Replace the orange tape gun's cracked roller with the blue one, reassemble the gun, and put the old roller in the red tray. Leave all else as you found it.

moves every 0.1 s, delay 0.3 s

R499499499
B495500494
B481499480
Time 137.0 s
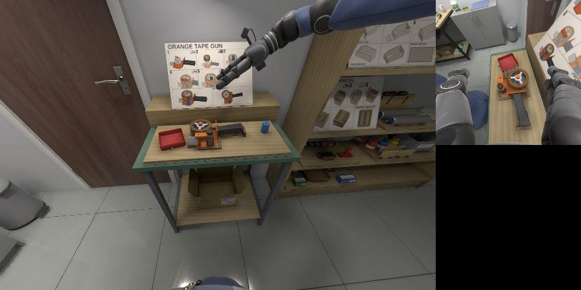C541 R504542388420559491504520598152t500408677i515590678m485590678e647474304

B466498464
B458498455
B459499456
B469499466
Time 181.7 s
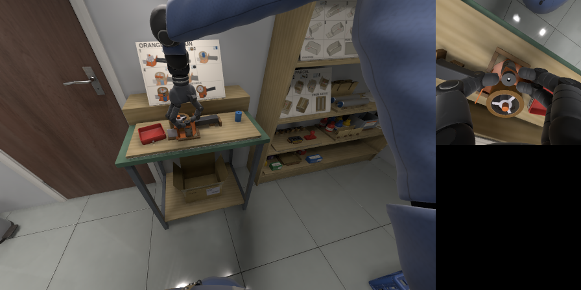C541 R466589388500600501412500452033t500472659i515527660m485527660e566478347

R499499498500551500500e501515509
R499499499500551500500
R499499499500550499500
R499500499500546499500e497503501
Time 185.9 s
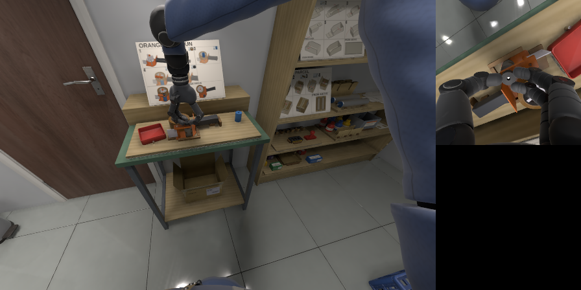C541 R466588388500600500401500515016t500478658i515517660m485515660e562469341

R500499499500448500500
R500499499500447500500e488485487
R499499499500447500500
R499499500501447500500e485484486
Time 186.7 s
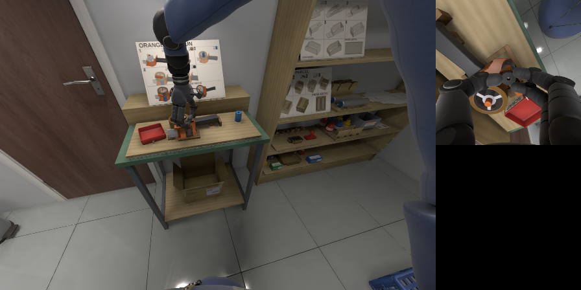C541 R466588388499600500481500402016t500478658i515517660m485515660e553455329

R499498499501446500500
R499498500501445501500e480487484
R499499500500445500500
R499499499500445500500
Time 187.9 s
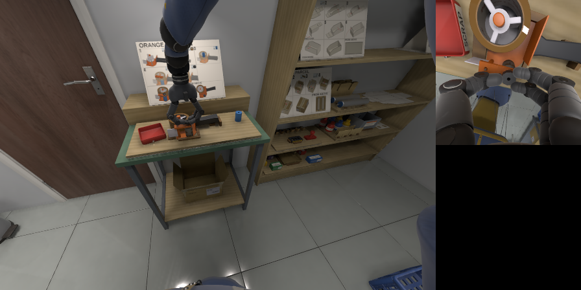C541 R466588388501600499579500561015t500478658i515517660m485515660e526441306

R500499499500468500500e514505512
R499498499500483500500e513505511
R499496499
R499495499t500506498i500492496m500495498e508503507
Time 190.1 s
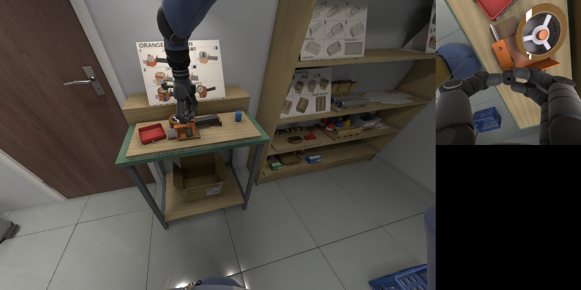C541 R470583388500600500526500596016t500478658i515517660m485515661e542442312

R535535492499530499500t500507497i500492495m500495497e551534536
R523532493500520499500e532530529
R509527495500510499500e518528525
R501520497t500506498e507522519
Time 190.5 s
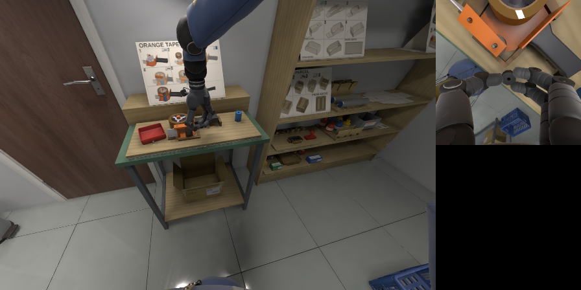C541 R485595385500600499565501576015t500478658i515517660m485515661e566453327

R499514499t500504499i500493496m500496498
R499507499
hold
hold
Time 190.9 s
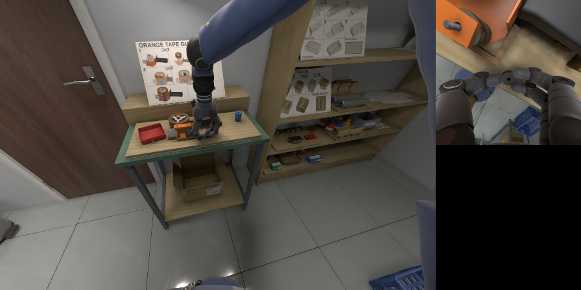C541 R487605384500600499572500569015t500478658i515517660m485515660e571461334

Rt500506498
Rt500504498i500494497
Rt500501499i500498499m500499499
Rt500499500i500501500m500501500
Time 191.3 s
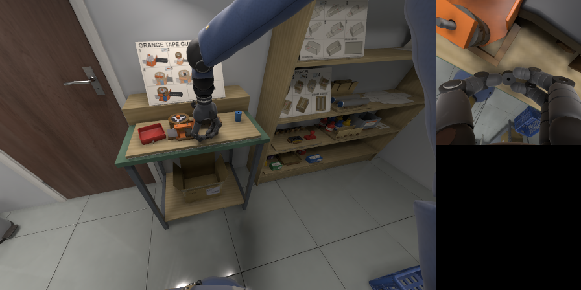C541 R487605384500600499572500570016t500478658i515517660m485515660e571461335

Rt500498500i500502500m500502500
R499498499t500497500i500504500m500504500
R499486500t500496500i500505500m500505500
R499472500500501500500t500492500i500510500m500512500
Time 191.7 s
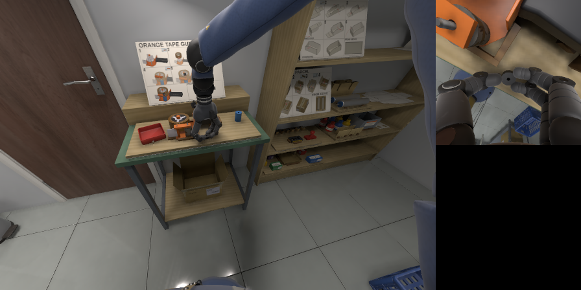C541 R487605384500600499572500570018t500477658i515518660m485516660e571462335

R495466499500509500500t500496500i500508500m500510500
R491468500500518500500i500505500m500507500
R485477501500529500500t500500501
R482485501500537499500
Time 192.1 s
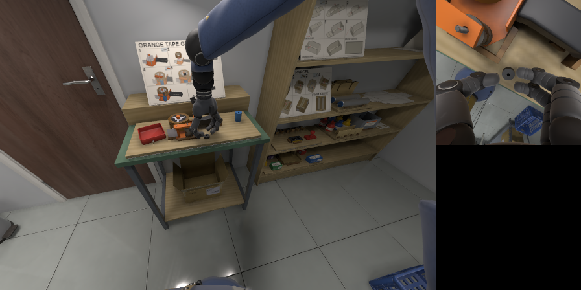C541 R487596384500600499575500566034t500470658i515527660m485526660e572458331

R480488502500541499500e490509510
R479488502500542500500e491510510
R479488501500542500500e492511511
R480489501500542500500e491513512
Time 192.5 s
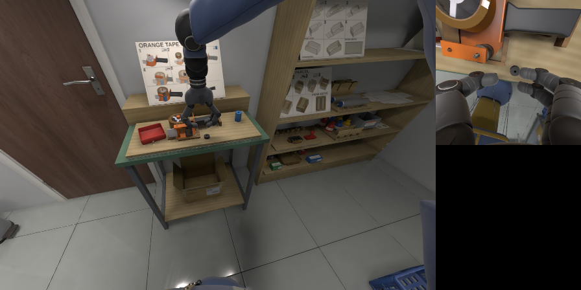C541 R480589384500600499598500521036t500470659i515528660m485528660e570459332

R480488502500542500500e490512511
R479489501500542500500e489512511
R479489500500542500500e488512511
R480489501500542500500e488512510
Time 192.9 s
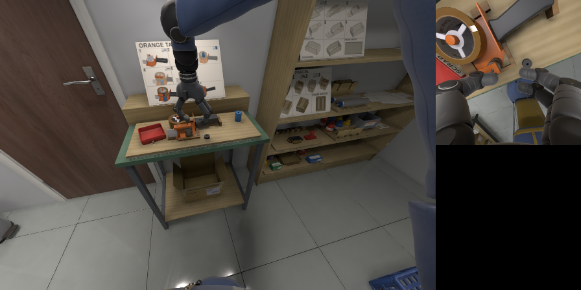C541 R472584386500600500591500459036t500470659i515528660m485528660e567463336

R480491502500542500500
R481495502500540500500
R486506500500528499500
R493517499500514499500
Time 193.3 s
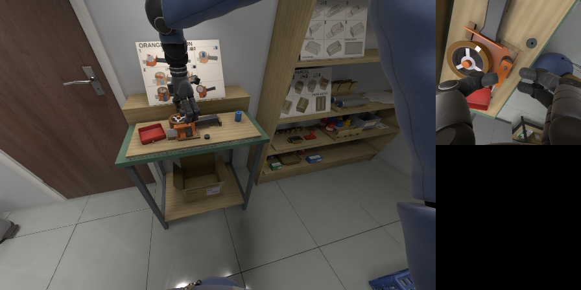C541 R463580386499600500550500413036t500470659i515528660m485528660e563468340

R497513499500505500500
hold
R499499499
hold
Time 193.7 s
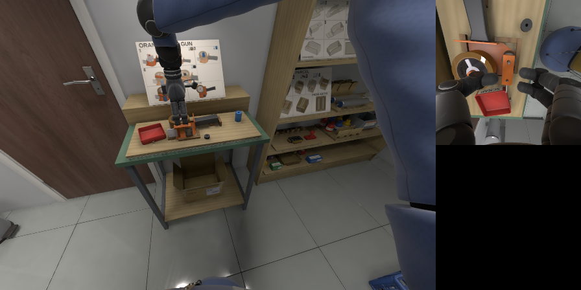C541 R460584387500600499524500403036t500470659i515528660m485528660e560474344

hold
R499499499
R499503499
R499509499500499500500
R498514499
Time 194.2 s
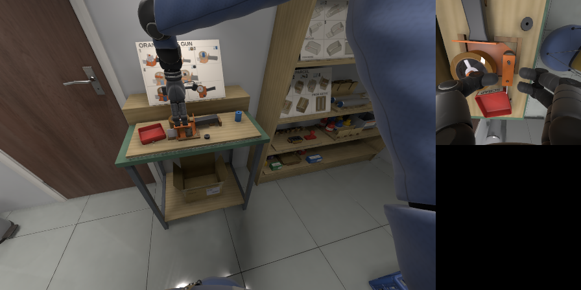C541 R460584387499600500524500403036t500470659i515528660m485528660e560474344

R498514499
R499511499
hold
hold
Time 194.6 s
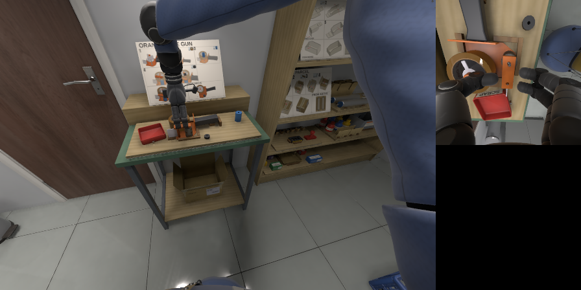C541 R460589387499600499525500403036t500470659i515528660m485528660e560477346

hold
Rt500506500i500495500m500495500
hold
Ri500495500m500495500
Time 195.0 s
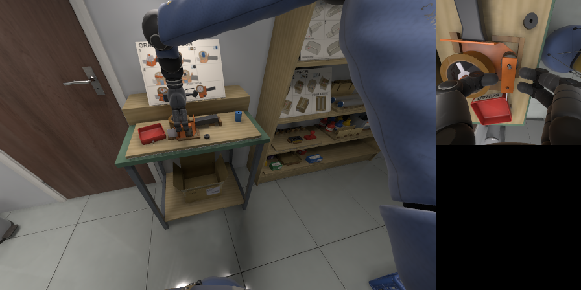C541 R460591387499600500525500403036t500470659i515528660m485528660e560478347

Rt500503500i500495500m500495500
Ri500495500m500495500
Rt500502500i500495500m500495500
Rt500503500i500495500m500495500
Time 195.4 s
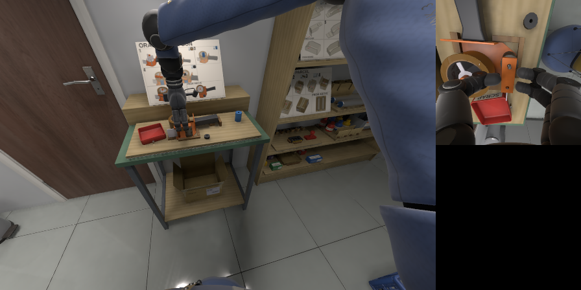C541 R460591387499600500525500403025t500476659i515523660m485523660e560478347

Rt500504500i500500499m500495500
Rt500501500i500501500m500500499
Rt500502498i500497499m500497498
Rt500503497i500496499
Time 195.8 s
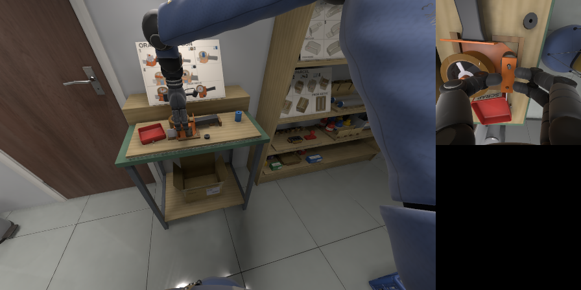C541 R460591387499600500525500403018t500478659i515519661m485519661e560478347

R499498499t500504497i500495498m500495498
R499496500i500495498
R499494500m500494498
R499493499t500505497i500494497
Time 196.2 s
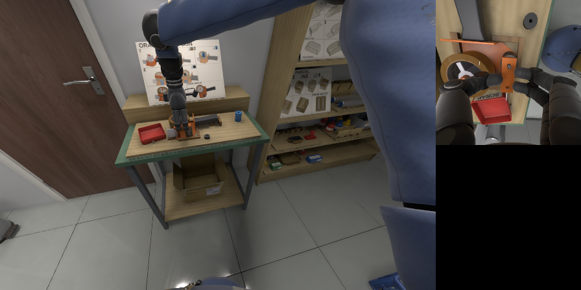C541 R460591387499600500525500403018t500478659i515519660m485519660e560478347

R499492499t500506497
R499493499m500493497
hold
Rt500508496i500493497
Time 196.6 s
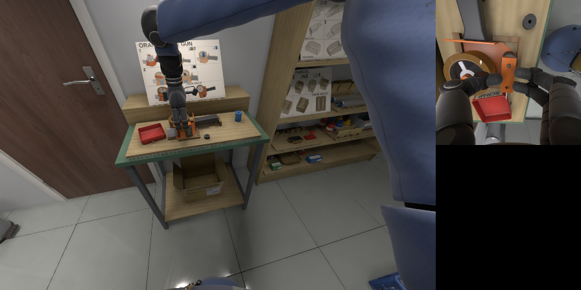C541 R460588387499600500525500403018t500478659i515519660m485519661e560476346

hold
Ri500492496m500492496
R499493500e497495497
R499483500
R504477499
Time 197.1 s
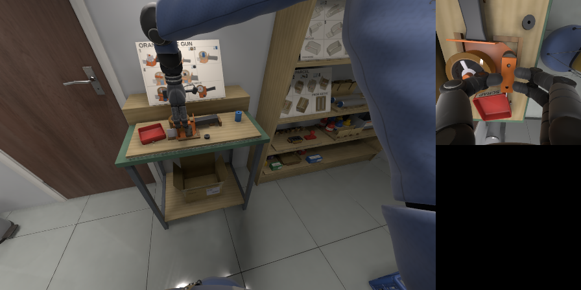C541 R460588387499600500525500403018t500478659i515519660m485519660e560476346

R513479499
R525490499
R537506500
R543517501
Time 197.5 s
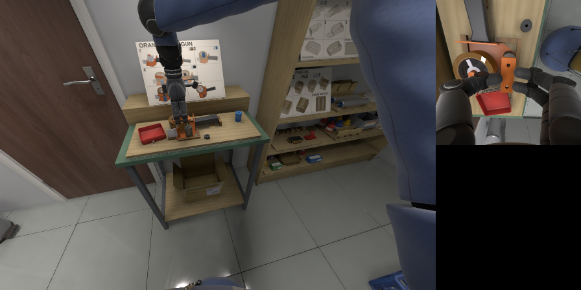C541 R462580387499600500525500403018t500478659i515518660m485518660e562471343

R545520501500499499500e538509501
R545519499e537508499
R545519499e538509498
R544520500e538512499
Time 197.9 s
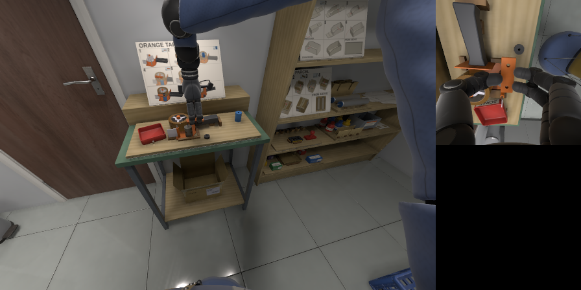C541 R480586388499600500525500403018t500478659i515518660m485518660e578473343

R542522500e536514499
R533523500e528514501
R519523500e516514504
R506520499e506512506
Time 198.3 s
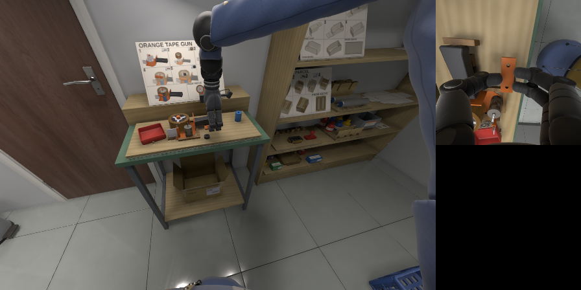C541 R499595388499600500526500403018t500478659i515518660m485518660e594478342

R500516499e501510506
R499509499
hold
hold
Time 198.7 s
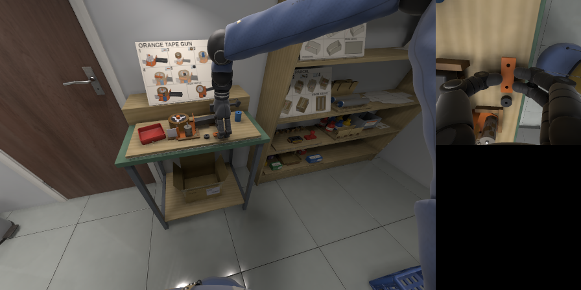C541 R504604388500600500526500403018t500478659i515518660m485518660e598482343

hold
R499500499500500500500t500507497i500495498m500494498
Rt500502499i500498499m500498499
Rt500499500i500501500m500501500
R499498499t500497500i500502500m500502500
R499485499501497501500t500496500i500504500m500504500
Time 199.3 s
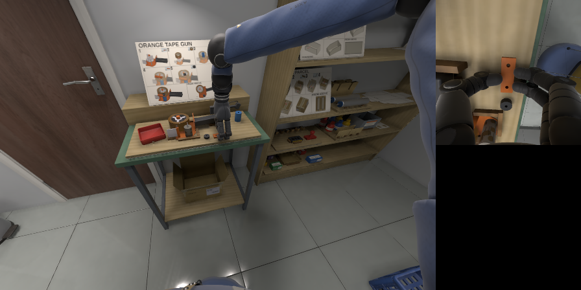C541 R504605388500600500526500403018t500478659i515518660m485518660e598483344

R497472498504492502500t500494500i500507500m500507500
R489470495509481503500t500493500i500509500m500509500
R480478492513470504500e510484485
R476486491516465504500t500498500e511487487
R475491490518464503500e511491490
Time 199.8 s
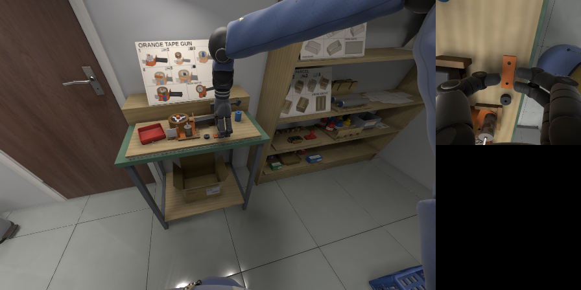C541 R503598388497600504534505406028t500473659i515523660m485523660e601478339

R474492490520464501500e508493492
R474493490521465499500e505495493
R474494490522465497500e502494495
R474494490524466496500e499494496
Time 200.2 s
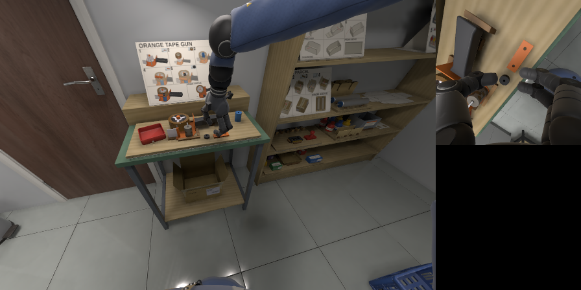C541 R493592385486596523575526439037t500469659i515529660m485529660e603472335

R474494490525468494500
R474495490525469492500
R475497494526470490500
R477501499527473489500e484503508
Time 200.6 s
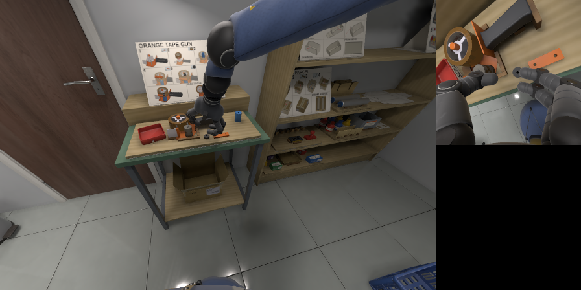C541 R482590382473586544594533493037t500469659i515529660m485529660e601468333

R481507503524478490500e484507511
R486509506519484492500
R493506505511491495500
hold
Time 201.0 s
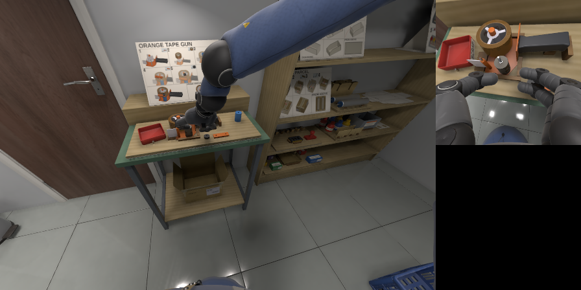C541 R472589381463571560590511542037t500469659i515529660m485529660e593468335

hold
hold
R495505504
R491511510500501501500
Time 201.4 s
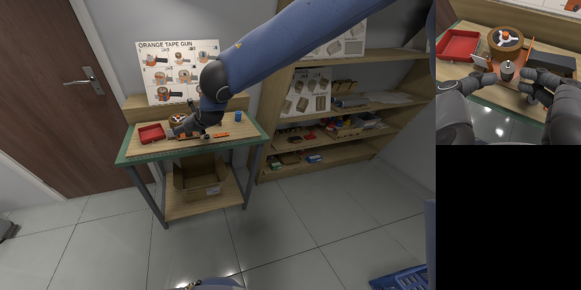C541 R469591382460565565585499553037t500469659i515529660m485529660e592470337

R490514512
R491513511
R493509509
R495506506
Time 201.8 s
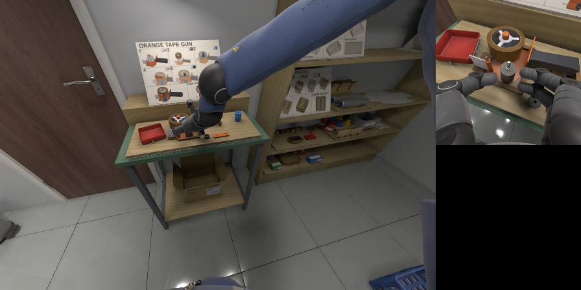C541 R467594385460564565586500552037t500469659i515529660m485529660e589474341

R497502503
hold
hold
hold
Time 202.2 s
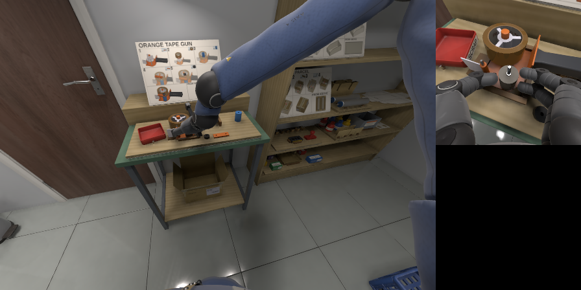C541 R465598389460564565586500552037t500469659i515529660m485529660e588477343

Rt500508500i500495500m500495500
hold
Ri500495500m500495500
Rt500498499i500499500m500495500
Rt500500498i500498499m500498499
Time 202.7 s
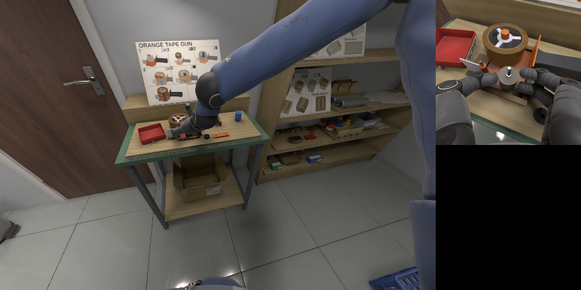C541 R465598389460564565586500552032t500473659i515527660m485527660e588477344

Rt500503497i500496498m500496498
Rt500507496i500494497m500496497
Rt500505498i500496498m500497498
Rt500506498i500495498m500496498
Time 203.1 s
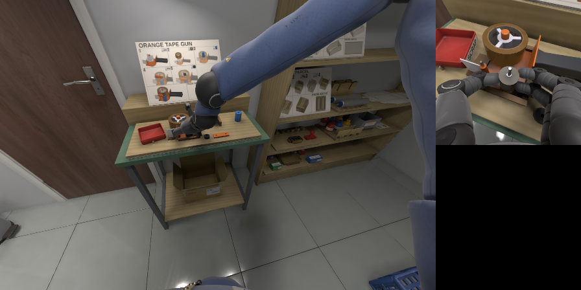C541 R465598389460564565586500552028t500473659i515525660m485524660e588477344

R500497499i500495499
R500495499m500495498
R500493499
R499490499t500506498i500495498e502494496
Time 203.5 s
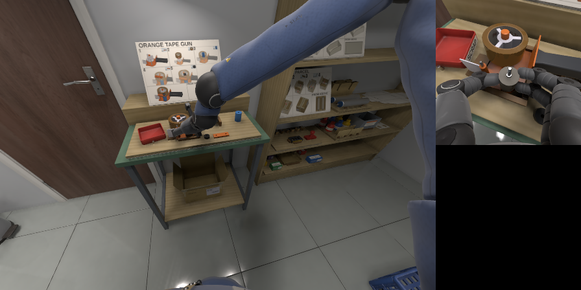C541 R465598389460564565586500552027t500475658i515524659m485524660e588477343

R499487499i500494498m500494498
R499489499t500507498
hold
R499498500
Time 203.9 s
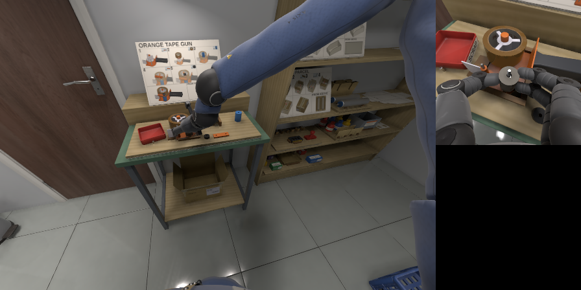C541 R465595389460564566586500552026t500475658i515524660m485524660e588474341

hold
hold
R499484499
R499469499
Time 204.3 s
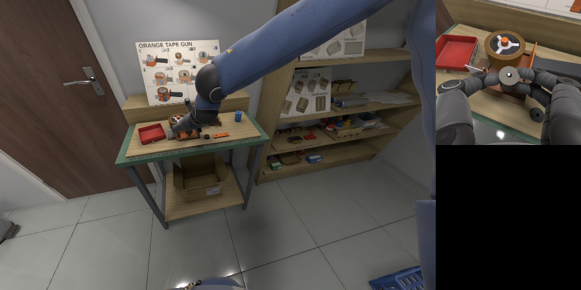C541 R465594389460564565586500552026t500475658i515524660m485524660e589474341

R499458499e510478480
R500459499e511479479
R509468502500501500500
R519482507
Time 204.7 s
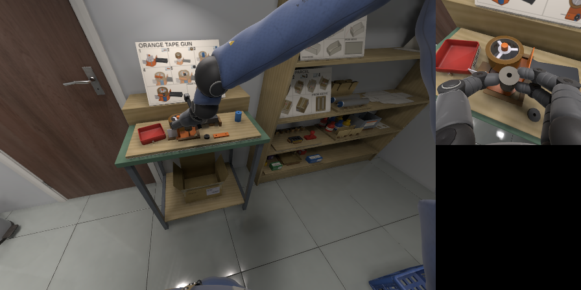C541 R465585389460564566586500552026t500475658i515524660m485524660e591468336

R531499511500502500500
R540511514e540517498
R544516515500502500500e543521497
R544516514500502500500
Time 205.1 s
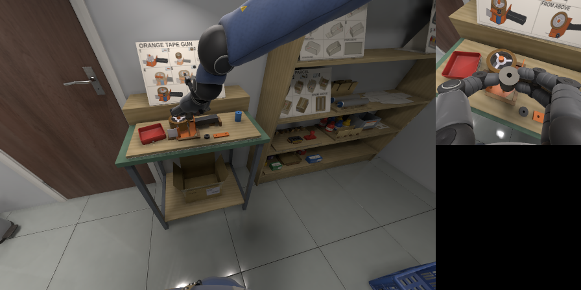C541 R471574392461564566586500551026t500475658i515524660m485524660e601466330

R544516514500502499500
R544515514500503499500e542524493
R544517515500503500500e540525492
R543517514500502500500e542526490
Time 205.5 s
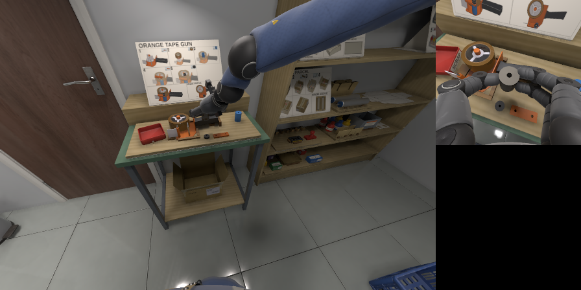C541 R490581398463564567588500548026t500475658i515524660m485524660e619475328

R541518513500502500500e539527490
R535520511500502500500e533527492
R521519507e520522498
R508516503e509516503
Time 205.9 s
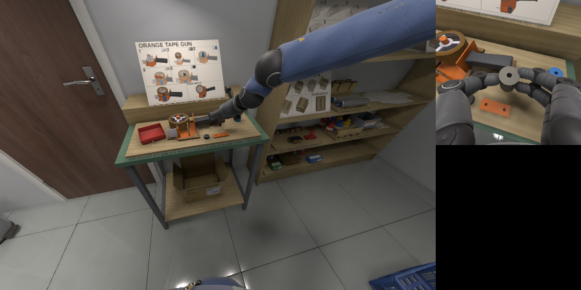C541 R509589405465564568589500545026t500475658i515524660m485524660e636485324

R501513500
R499510499
hold
Rt500506498i500493497
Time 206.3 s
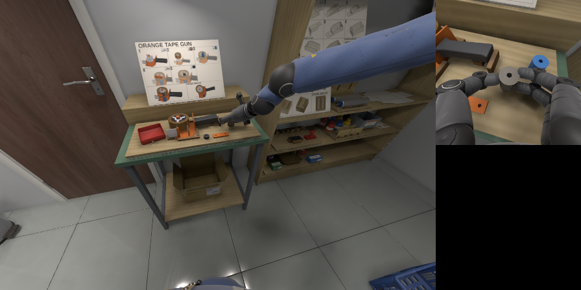C541 R517597408466565568590500544026t500475658i515524660m485524660e640491325

hold
hold
R499500499t500503499i500497499m500497499
Rt500501500i500500501m500499500
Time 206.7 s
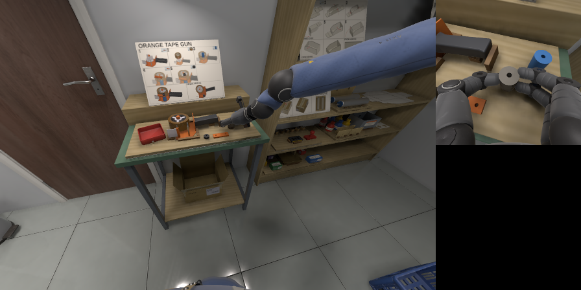C541 R517599408466564569590500544026t500475659i515524660m485524660e640492326

Rt500499500i500502500m500502500
Rt500497500i500503500m500503500
Rm500504500
R500497498t500498500i500502500
R503489490500501500500
R507481483499503500500t500499500
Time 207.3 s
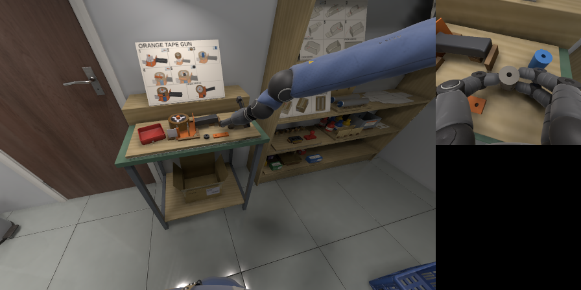C541 R517599408466565569590500544031t500473659i515526660m485526660e640492326

R507478487498512499500e485477497
R506479497496522498500
R503482506496527498500e437460518
R502486512498529498500e436475526
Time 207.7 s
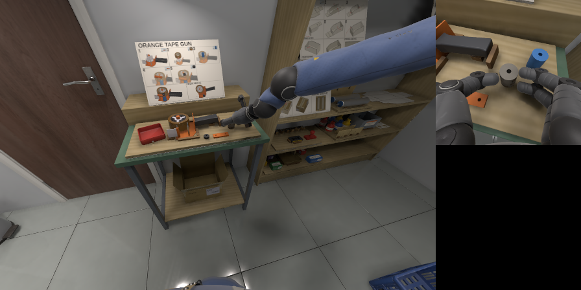C541 R519595404469565569591501540034t500471659i515528661m485528660e639487323

R502491516501529498500e432484529
R501495517502527498500e426484526
R500498516503524498500e431485520
R500500514504519498500e438487514
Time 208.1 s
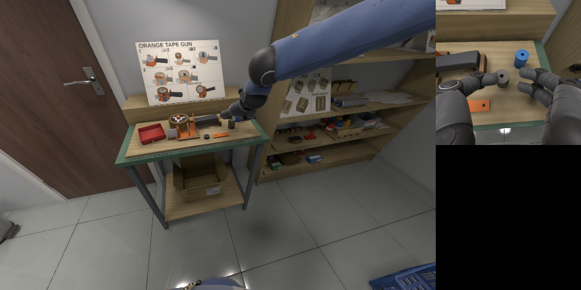C541 R522589407496568573600501504034t500471659i515528661m485528660e615475331

R500501508503511498500e460492507
R500499502e482497503
R501499499501501499500
hold
